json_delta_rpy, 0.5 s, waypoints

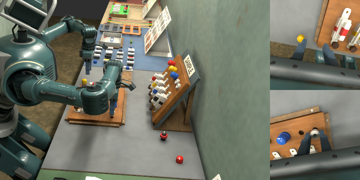R 394 -162 861, 0 0 -100, -26 -96 0, 24. L 329 180 903, 1 0 -100, -26 -96 0, 44. Base. Camera 141 -1335 1595, 25 85 -46, 97 -24 8

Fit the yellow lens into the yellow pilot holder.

{"right": {"position": {"x": -0.1, "y": -0.4, "z": -1.4}, "grip": 0.00}, "left": {"position": {"x": -14.3, "y": 56.7, "z": -40.9}, "rotation": {"roll": 0.3, "pitch": 0.2, "yaw": -0.1}}, "base": {"forward": 0.1, "left": 0.0, "turn_left": 0.0}}
